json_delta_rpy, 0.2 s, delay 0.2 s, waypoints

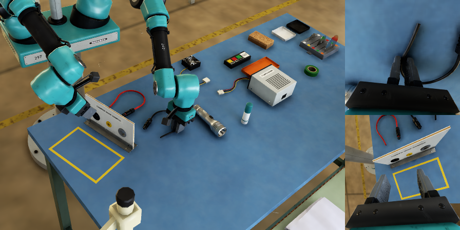R 720 -184 181, -18 55 -81, 98 18 -10, 60. L 813 134 14, 2 -8 -100, -98 -21 0, 13. Camera 1605 -507 1081, -56 43 -70, 54 84 9

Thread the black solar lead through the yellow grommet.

{"right": {"position": {"x": -0.3, "y": -0.5, "z": -0.1}, "rotation": {"roll": 0.1, "pitch": 0.1, "yaw": 0.0}}, "left": {"position": {"x": 0.3, "y": -0.2, "z": 0.0}, "rotation": {"roll": 0.0, "pitch": 0.0, "yaw": -0.5}, "grip": 0.00}}
